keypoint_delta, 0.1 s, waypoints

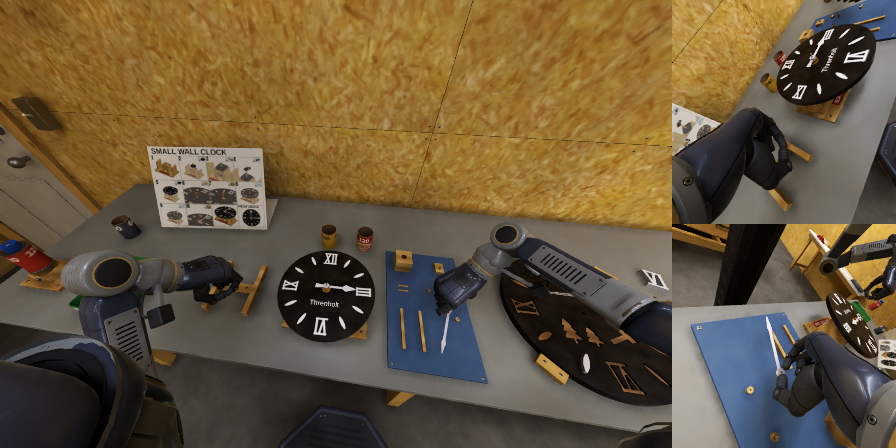R 292 578 262, -2 100 -1, -90 -2 -44, 2, tips 18 34 106, 19 57 108, 6 45 63, -10 43 56, -22 42 51. L -256 490 257, 0 100 0, -68 0 -73, 0, tips 17 -40 106, 19 -51 108, 7 -44 68, -10 -41 60, -22 -40 55. Base. Camera 634, 0 70 71, 100 0 0

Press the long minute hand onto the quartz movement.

R487488502495499496501499505t500505497i501493497m500500500r500500500l501500501 L499500501497500495503500502t500499499i501502499m500500500r500500500l501500499 B500500500
